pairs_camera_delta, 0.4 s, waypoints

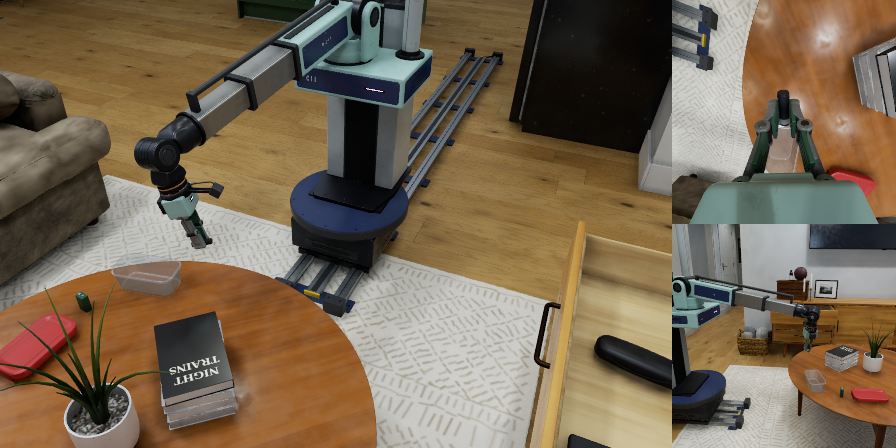R -314 36 1257, 25 79 55, -7 58 -81, 13. Camera 1333, 1 -81 -59

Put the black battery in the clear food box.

position x=-134 y=+20 z=+48 rotation rx=-0.1 ry=+7.1 rz=+5.5 grip=-13
